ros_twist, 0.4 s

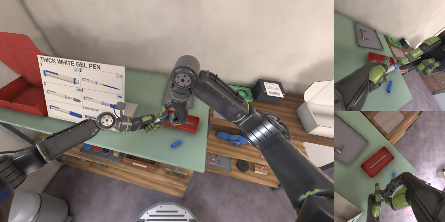R 434 8 155, 11 68 -72, -9 -72 -69, 4, tips 14 36 124, 24 55 125, 7 54 125, -10 43 56, -22 42 51. L 407 14 82, -46 -81 -35, -88 41 21, 0, tips 54 -100 78, 23 -46 57, 5 -44 53, -12 -42 49, -29 -42 46. Base. Head 0 49. Camera 101 1 569, 66 0 -76, 0 -100 0

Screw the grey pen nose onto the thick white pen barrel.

right_twist: {linear: {x: -0.001, y: -0.004, z: 0.002}, angular: {x: 0.00, y: 0.00, z: 0.00}}
right_gripper: {position: 0.008}
right_thumb: {thumb_x: -0.001, thumb_y: -0.026, thumb_z: 0.005}
right_index: {index_x: 0.003, index_y: 0.014, index_z: 0.003}
right_middle: {middle_x: -0.003, middle_y: 0.014, middle_z: 0.005}
right_ring: {ring_x: 0.000, ring_y: 0.000, ring_z: 0.000}
right_little: {little_x: 0.000, little_y: 0.000, little_z: 0.000}
left_twist: {linear: {x: -0.001, y: -0.001, z: 0.000}, angular: {x: 0.00, y: 0.00, z: 0.00}}
left_gripper: {position: 0.000}
left_thumb: {thumb_x: 0.000, thumb_y: 0.000, thumb_z: 0.000}
left_index: {index_x: 0.000, index_y: 0.000, index_z: -0.001}
left_middle: {middle_x: 0.000, middle_y: -0.003, middle_z: -0.003}
left_ring: {ring_x: -0.002, ring_y: -0.002, ring_z: -0.008}
left_little: {little_x: 0.000, little_y: -0.003, little_z: -0.008}
cmd_vel: {linear: {x: 0.000, y: 0.000}, angular: {z: 0.000}}
head: {pan: 0.00, tilt: 0.00}
